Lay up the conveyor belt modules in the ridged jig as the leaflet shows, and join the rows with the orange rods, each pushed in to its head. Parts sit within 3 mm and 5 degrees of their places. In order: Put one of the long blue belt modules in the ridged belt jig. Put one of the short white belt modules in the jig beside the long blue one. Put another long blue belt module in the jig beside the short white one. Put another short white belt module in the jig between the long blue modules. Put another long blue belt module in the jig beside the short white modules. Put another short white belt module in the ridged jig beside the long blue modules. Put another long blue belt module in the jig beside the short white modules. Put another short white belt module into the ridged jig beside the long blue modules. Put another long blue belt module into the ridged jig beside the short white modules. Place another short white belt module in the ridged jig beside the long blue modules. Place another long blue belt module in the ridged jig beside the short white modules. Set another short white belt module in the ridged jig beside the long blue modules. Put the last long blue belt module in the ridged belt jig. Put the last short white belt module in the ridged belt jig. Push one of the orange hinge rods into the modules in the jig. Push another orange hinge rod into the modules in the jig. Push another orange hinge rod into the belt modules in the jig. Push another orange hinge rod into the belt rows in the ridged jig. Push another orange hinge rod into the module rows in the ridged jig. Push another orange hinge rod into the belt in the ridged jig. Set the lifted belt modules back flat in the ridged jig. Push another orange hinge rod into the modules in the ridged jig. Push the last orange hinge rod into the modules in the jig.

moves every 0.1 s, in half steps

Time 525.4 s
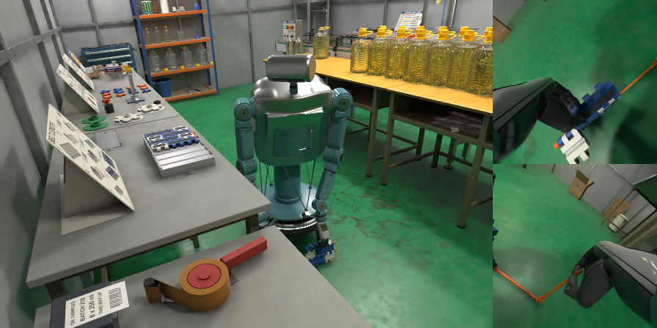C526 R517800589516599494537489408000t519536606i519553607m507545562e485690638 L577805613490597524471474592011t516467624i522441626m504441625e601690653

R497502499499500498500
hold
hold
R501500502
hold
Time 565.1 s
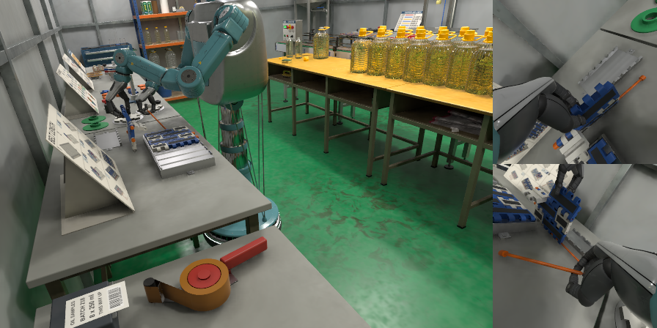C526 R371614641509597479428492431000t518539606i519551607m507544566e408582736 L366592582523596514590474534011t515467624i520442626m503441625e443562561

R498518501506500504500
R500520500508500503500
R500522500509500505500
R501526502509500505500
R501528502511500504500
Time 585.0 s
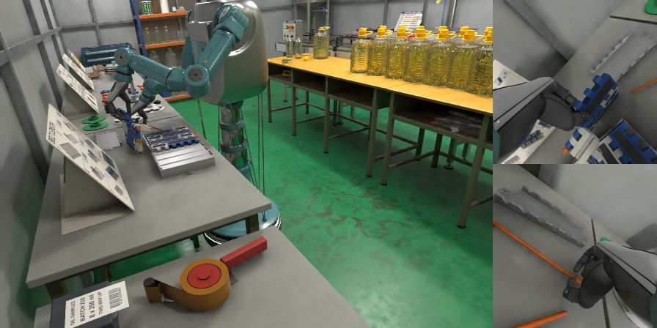C526 R355628640501600492401500488007t518531606i518563608m506543574e411587713 L372590567524597509590474535008t525465624i521440626m504443624e449560554

R500466500 Lt495469485m500505498
R501450502
R501442502e483494496
R500442500
R502456499
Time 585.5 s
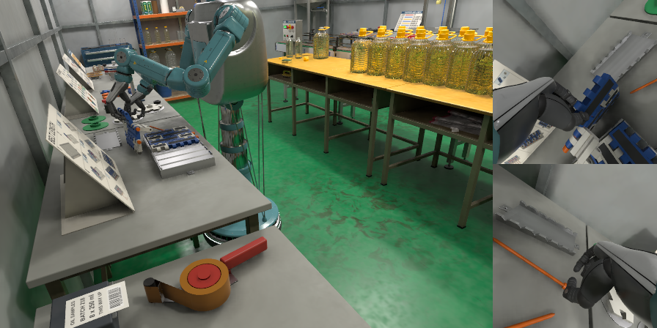C526 R355615640501600492401500488007t518531606i518563608m506543574e408586712 L372590567524597509590474535009t524465624i521440626m504443624e449560554

R502470499
R500484500
hold
hold
hold
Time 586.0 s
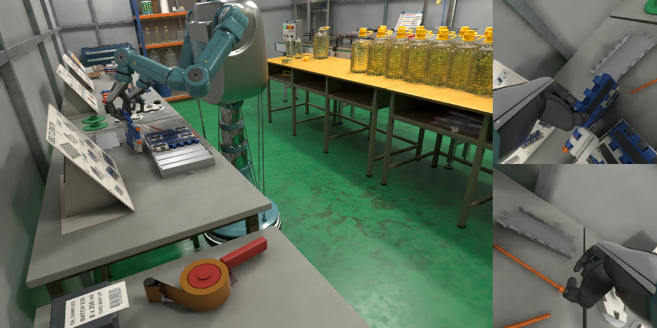C526 R355611640501600492401500488007t518531606i518563608m506543574e407586711 L372590567524597509590474535009t524465624i521440626m504443624e449560554

Le500490489
Le501470473
Le501452462
Le500444461
Le499442463
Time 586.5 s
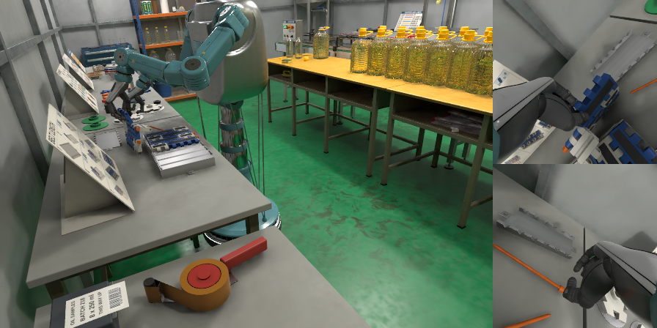C526 R355611640501600492401500488007t518531606i518563608m506543574e407586711 L372590567525597508590474535009t524465624i521440626m504443624e450552547

Le498442466
Le496440471
Le494440476
Lt495469485e494440481
Le492442486
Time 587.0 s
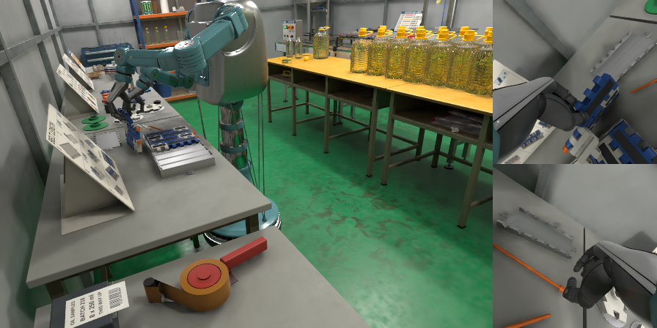C526 R355611640501600492401500488007t518531606i518563608m506543574e407586711 L372590567525597508590474535009t524465624i521440626m504443624e449536540

Le491438489
L500496500e488438492
Le488440497
Le486442502
Le485438505
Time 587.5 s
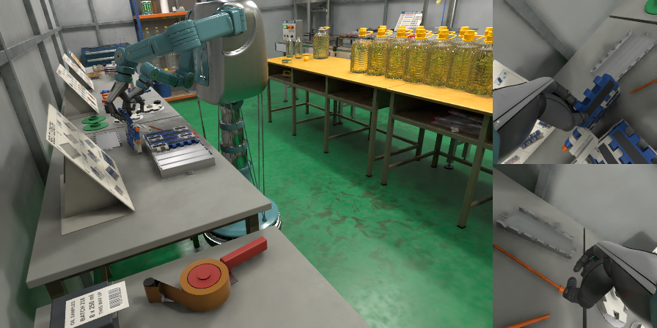C526 R355611640501600492401500488007t518531606i518563608m506543574e408585711 L372590568525597508590474535009t523465624i521440626m504442625e446521538

Le487452506
hold
hold
hold
hold
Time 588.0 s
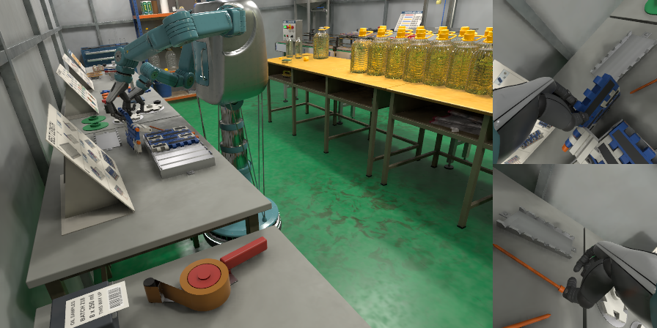C526 R355611640501600492401500488007t518531606i518563608m506543574e408586711 L372590567524597509590474535009t523465624i521440626m504442625e444515539

hold
R500498500 L500494500
R500496500 L500492500
R500492500 L500484500
R500488500 L500478500
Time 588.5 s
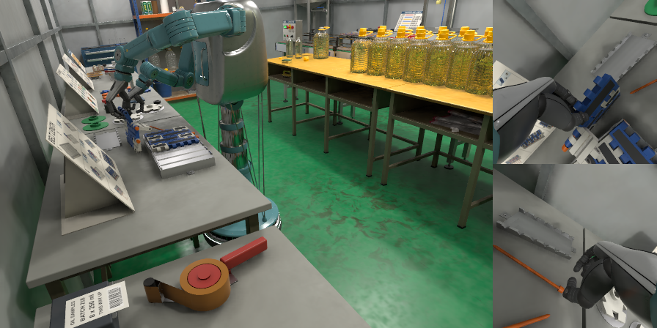C526 R355610640501600492401500488007t518531606i518563608m506543574e407585711 L372589567524597509590474535009t523465624i521440626m504442625e445514539

R501482502 L500468500
R501478502 L500458500
R500476500e484494498 L500452500
R502474499e477492501 L500450500
R500474500e477490501 L498452501
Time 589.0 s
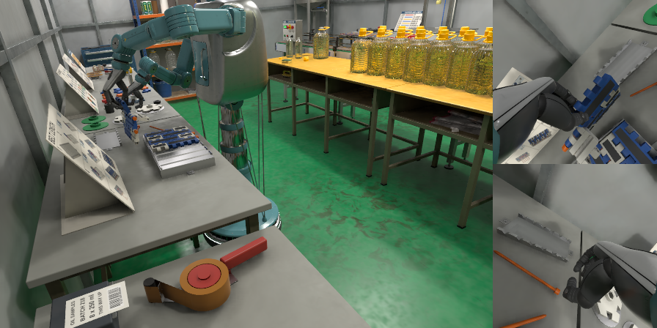C526 R355604640501600492401500488007t518531606i518563608m506543574e404584710 L372578567524597508590474535009t523465624i521440626m504442625e446510538

R500476500e478490501 L498456501
R500482500 L500464500
R500486500 L500474500
R500490500 L500482500
L500490500
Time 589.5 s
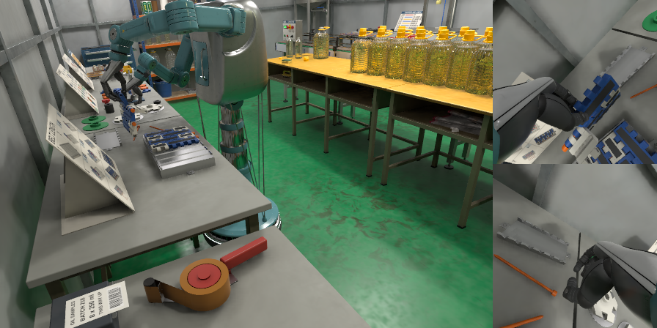C526 R355600640501600492401500488007t518531606i518563608m506543574e401583710 L372571567524597509590474535009t523465624i521440626m504442625e447506538

L500494500
hold
hold
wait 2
B500501502
B500502504
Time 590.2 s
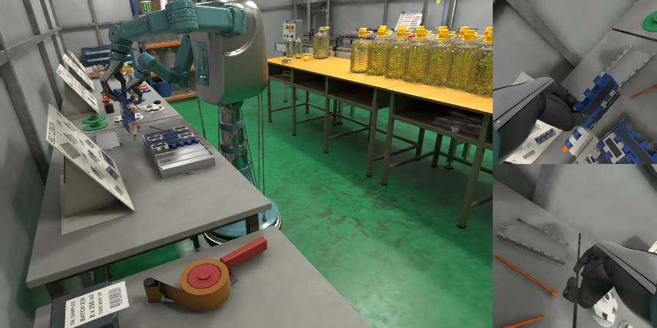C526 R355600639501600492401500488007t518531606i518563608m506543574e401583710 L372571567524597509590474535009t523465624i521440626m504442625e447506538

B501503507
B501504509
B501505510
B501505511
R503498501 B501506513
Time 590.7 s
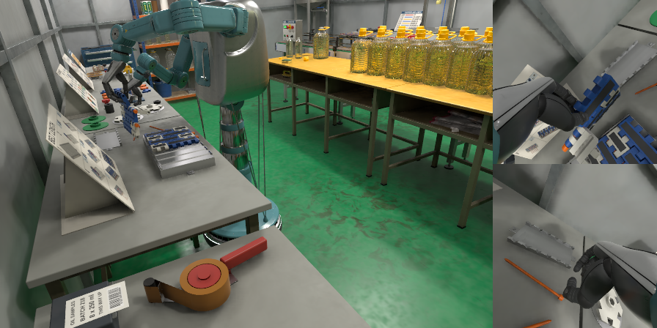C526 R356600634501600492401500485007t518531606i518563608m506543574e400583705 L376571562524597509589474538009t523465624i521440626m504442625e452506535

B500507515
B501507516
B501507516
B501507516
B501508516
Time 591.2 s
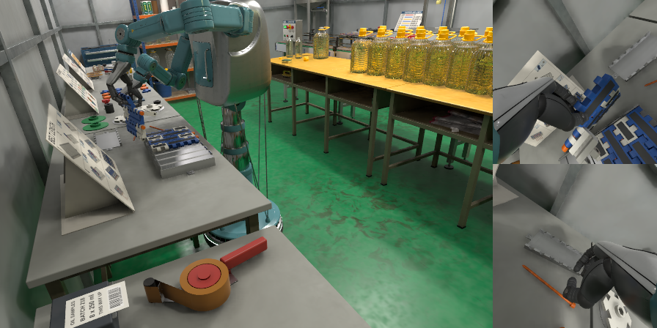C526 R360600623502600492402500479007t518531606i518563608m506543574e399583697 L384571552523597511586474544009t523465624i521440626m504442625e461506530

B501508517
R500500500 B501507516
B501507515
B501507514
B501506513
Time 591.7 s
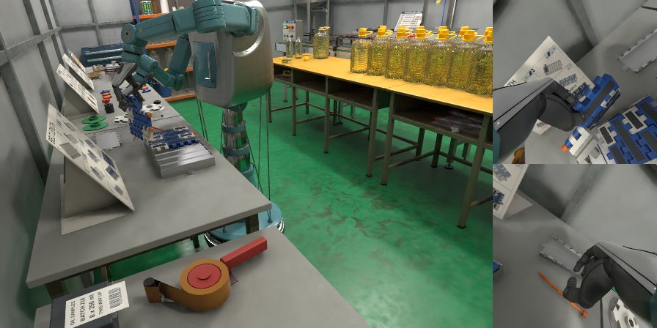C526 R364600612502600492404500473007t518531606i518563608m506543574e398583689 L392571543523597512583474549009t523465624i521440626m504442625e470506526

B501505512
B501504510
B500503508
B500503506
B500502504
